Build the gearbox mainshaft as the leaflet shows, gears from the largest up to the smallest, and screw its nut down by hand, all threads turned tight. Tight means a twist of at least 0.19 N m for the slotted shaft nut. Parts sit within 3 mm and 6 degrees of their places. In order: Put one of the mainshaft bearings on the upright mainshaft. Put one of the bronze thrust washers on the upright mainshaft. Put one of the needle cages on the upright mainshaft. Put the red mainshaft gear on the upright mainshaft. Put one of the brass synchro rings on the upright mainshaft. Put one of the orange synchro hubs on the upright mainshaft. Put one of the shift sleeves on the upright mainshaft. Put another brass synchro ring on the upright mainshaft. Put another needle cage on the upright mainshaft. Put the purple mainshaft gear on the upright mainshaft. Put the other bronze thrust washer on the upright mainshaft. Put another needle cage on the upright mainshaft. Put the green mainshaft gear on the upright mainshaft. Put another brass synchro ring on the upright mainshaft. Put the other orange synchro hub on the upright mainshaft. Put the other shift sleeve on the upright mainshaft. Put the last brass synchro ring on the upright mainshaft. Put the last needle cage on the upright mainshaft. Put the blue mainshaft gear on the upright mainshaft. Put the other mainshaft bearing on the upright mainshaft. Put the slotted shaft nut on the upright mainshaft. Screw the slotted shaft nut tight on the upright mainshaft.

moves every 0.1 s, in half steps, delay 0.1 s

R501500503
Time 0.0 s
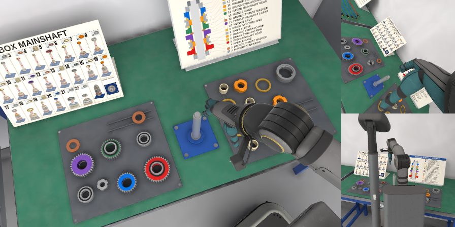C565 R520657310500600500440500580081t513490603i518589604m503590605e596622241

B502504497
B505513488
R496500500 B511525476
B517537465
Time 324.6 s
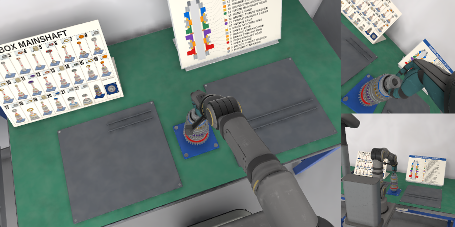C565 R509698339498600497471502596022t509515604i512561605m505538553e543622247

Rt503489500i500511500m500499504
Rt503486499i500512500m500500505
Rt502491500m500500505
Rt500497500m500500505
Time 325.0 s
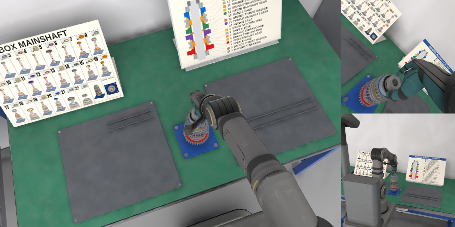C565 R509698339498600497471502596036t512506604i512571605m505537556e543622247

Rt500501500m500499504
Rm500499503
Rm500500502
hold
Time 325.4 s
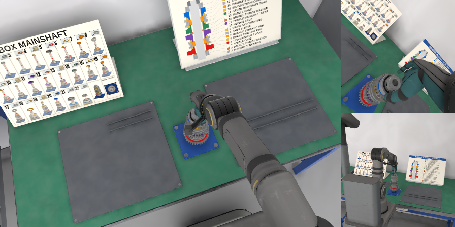C565 R509698339498600497471502596040t513503604i512575605m505537562e543622247

hold
R505502484504500498500
R511504471506500496500
R526504469506500496500
R537502480
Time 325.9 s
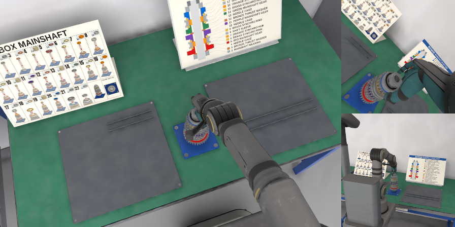C565 R510698336499600500471500596040t513503604i512575605m505537562e544622244

R539500478
R532500468
R514500457i501496500
R494500456i501494501
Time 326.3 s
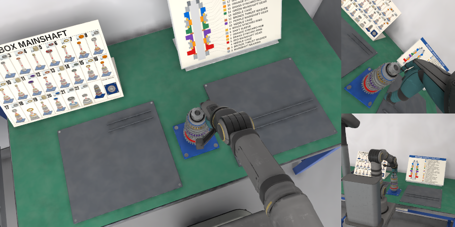C565 R517698331499600501471499596043t513503604i511580605m505537562e546622238

R474500463i502493501
R457500476i503495501
R450500500i504498501
R453500518i503501500
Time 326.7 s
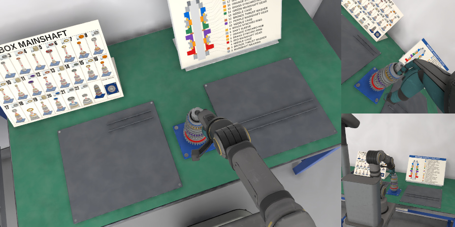C565 R512699325500600501472499596039t513503604i512572605m505537562e547622232

R468500536i502503500
R486500545i501505500
R510500547i500507500
R528500541500500500500i499508500
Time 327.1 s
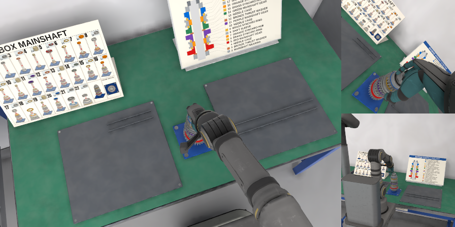C565 R507698331500600500471500596038t513503604i515571606m505537562e545622238

R543500524i499507499
R550500506
R545500484
R534500470i498498500
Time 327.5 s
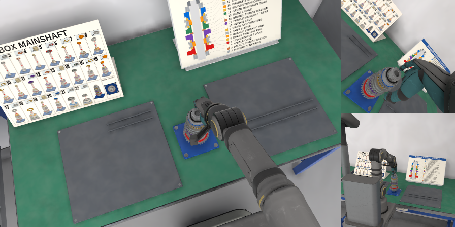C565 R514699334500600500471500596043t513503604i516581605m505537562e545622241

R514500459i497495501
R496500456i497492501
R474498461i499490501
R457498474i503489502
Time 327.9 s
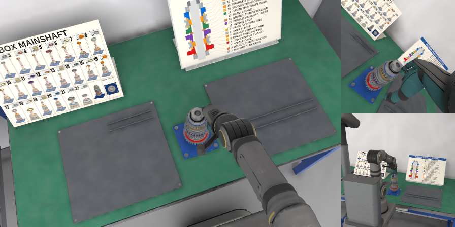C565 R517699328500600501472499596044t513503604i509582604m505537562e547622234

R442500493i503490501
R447502517i503498501
R466502536
R486500545i502505500
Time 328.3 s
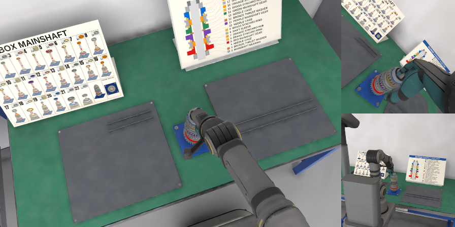C565 R508698327500600500472500596036t513503604i512567606m505537562e545622234

R508500546i501508500
R528500541i499510499
R545502526i499509499
R552500507i497505499
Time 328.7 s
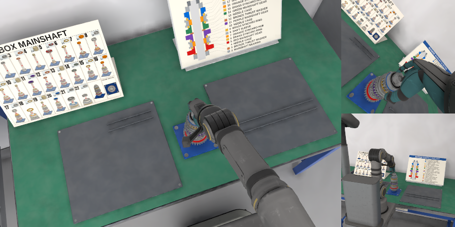C565 R509698334500600500471500596040t513503604i515576606m505537562e544622241

R545500484
R534500470
R514500459i498496500
R494500456i500494501
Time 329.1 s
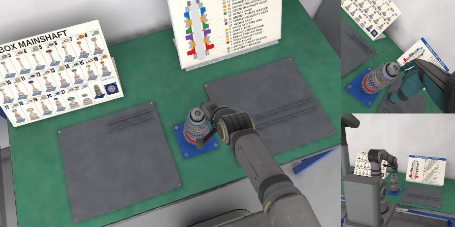C565 R517699331500600501471499596044t513503604i512582604m505537562e546622238

R474498463i501494501
R457498476i503493502
R442500495i504495501
R449502518
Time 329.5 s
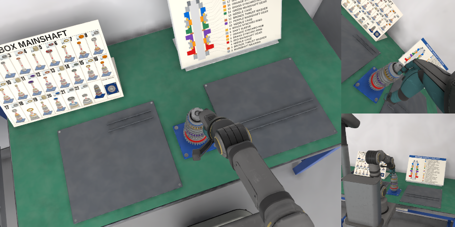C565 R513698325500600501472499596039t513503604i511572606m505537562e546622232

R468502536i503503500
R486500547i502506500
R508500548i500507500
R524500545i499509499
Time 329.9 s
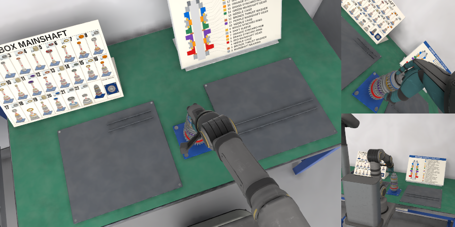C565 R507698331500600500471500596038t513503604i516570606m505537562e544622238

R520500541i498507499
R508500538
R499500528i498500500
Ri499498500
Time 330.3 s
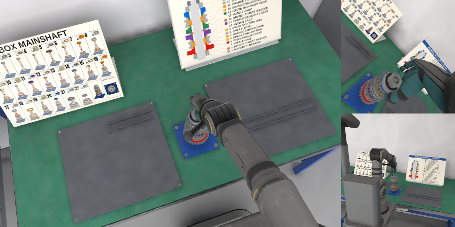C565 R509698338500600500471500596042t513503604i514579605m505537562e543622244

Ri499497500
hold
hold
R505500484
R511498473
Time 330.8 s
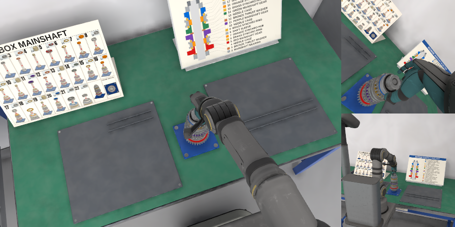C565 R509699339500600500471500596041t513503604i513576605m505537562e543622246

R525498471
R537498480
R539500478
R532500466i500495501
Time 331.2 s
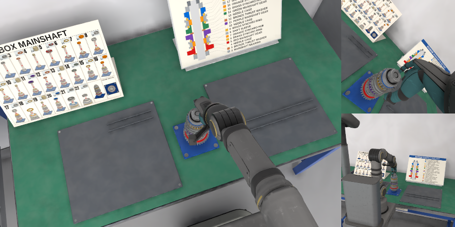C565 R513698334500600501471499596043t513503604i512580605m505537562e544622240

R514500457i500494501
R494500456i501493501
R474500463i502492501
R457502476i504493501
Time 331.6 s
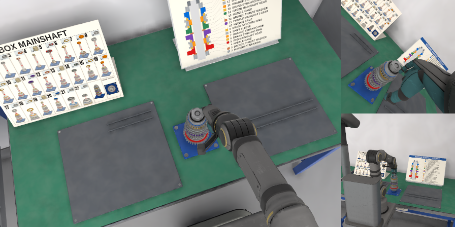C565 R517698328500600501472499596042t513503604i510578605m505537562e546622233

R450500498i502498501
R455500518i502501500
R468500534i501503500
R488500545i501506500
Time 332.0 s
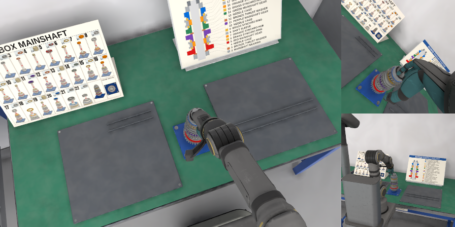C565 R509698326500600500471500596037t513503604i513570606m505537562e544622233

R510500547i499506500
R524500543i499507499
R522502543i499506499
R510500541i498503499
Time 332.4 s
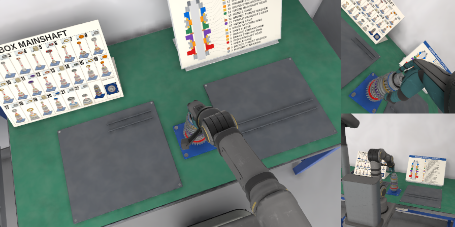C565 R508698333500600500471500596040t513503604i515575606m505537562e543622241

R501500530i498501500
Ri498499500
R500500504i499498500
hold
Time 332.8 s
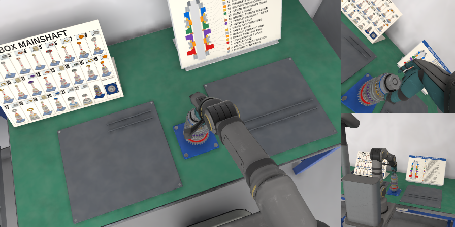C565 R509699339500600500471500596042t513503604i513578605m505537562e543622246

hold
R500500500500472500500t500503500i500497500
R500500500498446500500t500505500i500494500
R502500502500426500500t500505500i500494500
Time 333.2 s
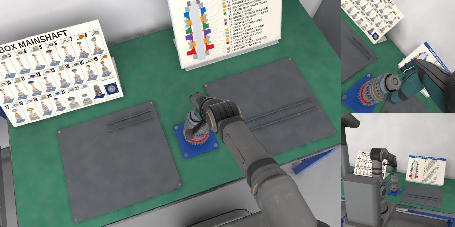C565 R509699338500600500462500593039t513504604i512575605m505537562e543622246

R500498504500412500500t500502500i500499500
R500498502502398502500t500507500i500493500
R500498502502392502500t500500501i500498500
R502498502502394502500t500505500i500494500
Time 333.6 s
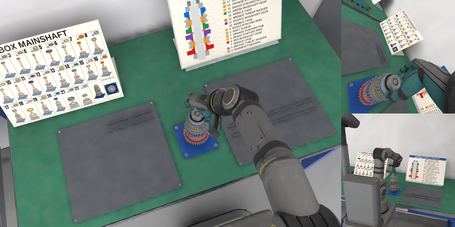C565 R509698338500600500419501558031t513510604i512569605m505537562e544623252

R502500502500402502500t500499500i500501500
R500500502500414500500
R502502502500428500500t500499500
R502500500500442500500
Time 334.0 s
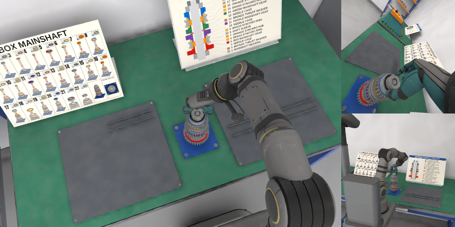C565 R509698339500600501400500503030t513510604i512568605m505537562e544627265

R502500500498458500500
R500500500498472500500
R500502500500484500500
R500504500500494500500
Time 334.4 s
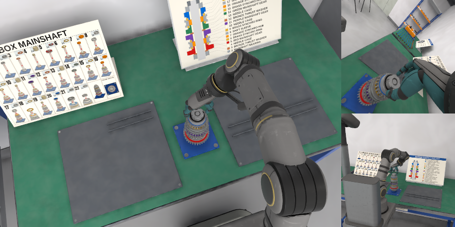C565 R509698338500600500403500477030t513510604i512568605m505537562e544631273

hold
hold
Rt500502500i500498500
Rt500505500i500495500
Rt500505500
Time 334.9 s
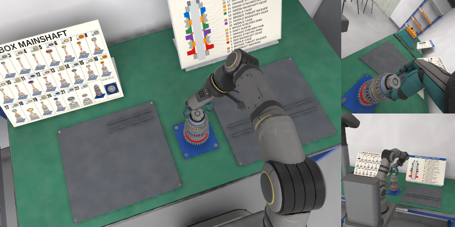C565 R509699338500600500403500476029t513510604i512568605m505537562e544631273

Rt500505500i500495500
Rt500504500i500495500
Rt500504500i500495500
Rt500504500i500495500
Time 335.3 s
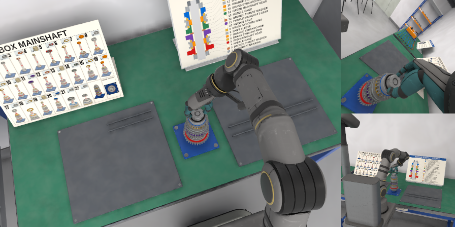C565 R509699338500600500403500476021t513516605i513562605m505537562e544631273

Rt500499500i500499500
Rt500508499i501492499m500500499
Rt501517496i502483496m500500497
Rt502527492i504475491
Ri504475491m500500497
Rt502522494i503479493m500500497
R502500500t501514497i501486497
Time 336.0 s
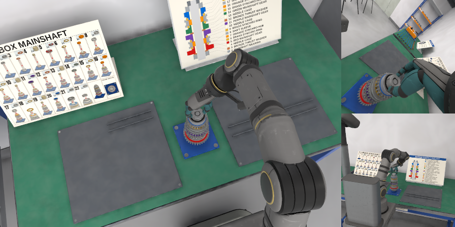C565 R509699339500600500403500476016t513519604i514558605m505537559e544631273

Rm500500497
Rt502514497
R500500502500502500500m500500498
R500500502500524500500m500500498
R500500500500552500500
